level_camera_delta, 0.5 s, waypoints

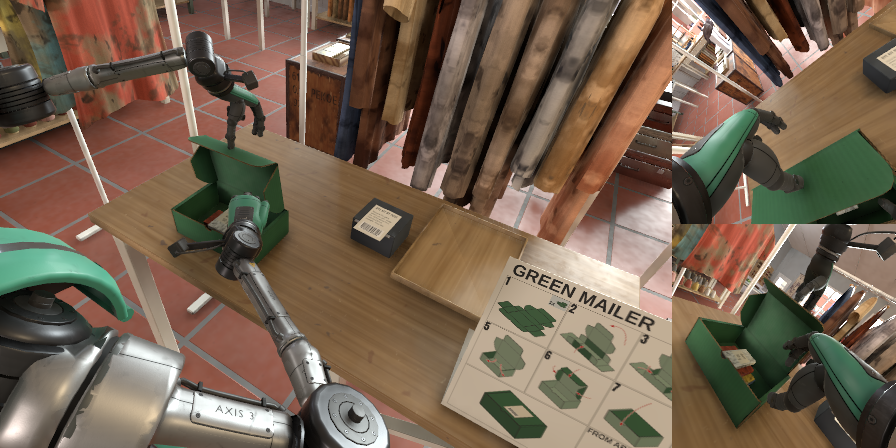R -153 573 633, -4 83 55, -7 -56 83, 64, tips 15 11 125, 23 104 125, 6 75 125, -10 40 66, -21 39 60. L -178 469 818, -5 100 -8, -48 -10 -87, 79, tips 15 0 124, 23 -94 125, 6 -94 125, -10 -40 66, -22 -39 59. Base. Camera 714, 5 66 75, 100 -7 0

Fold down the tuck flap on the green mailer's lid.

R500501501500500500490t500506500i500500500m500490500r500500500l500500500 L499501500500500500501t500500500i500500500m500500500r500500500l500500500 B500500500
